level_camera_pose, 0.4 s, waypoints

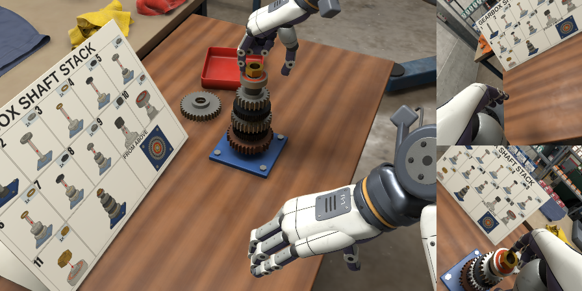R 88 487 727, 0 100 0, -99 0 14, 39, tips 15 11 124, 14 88 125, 7 44 74, -10 40 66, -22 39 59. L 112 507 335, 0 100 0, 99 0 -16, 96, tips 15 12 123, 21 -106 124, 4 -106 125, -13 -107 122, -28 -104 102. Base. Camera 1435, 0 69 73, 100 0 0
R522622432500600500401500514039t500500500i500500500m500500500r500500500l500500500 L528627334500600500599500484096t500500500i500500500m500500500r500500500l500500500 B500500500

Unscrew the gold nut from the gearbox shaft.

R522622432500600500401500514036t500501500i502496500l501500500
